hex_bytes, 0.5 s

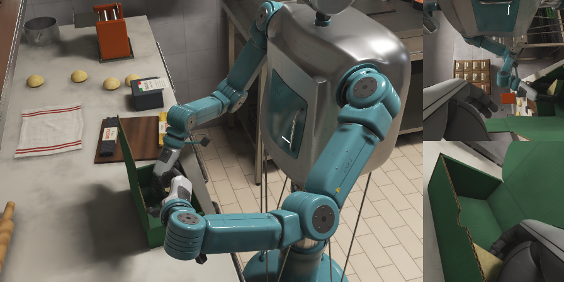R -158 960 985, 0 100 0, -59 0 -81, 36, tips 15 20 124, 21 68 125, 4 73 125. L -137 722 718, -63 58 51, -39 32 -86, 55, tips 15 -12 124, 21 -82 126, 4 -82 125. Base. Camera 987, -2 62 78, 100 3 0

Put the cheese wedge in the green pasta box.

7FC80183880480381C8E77F173481B8058968187FE85A80C8008008008008008006CF800800800800800800800800800800800800
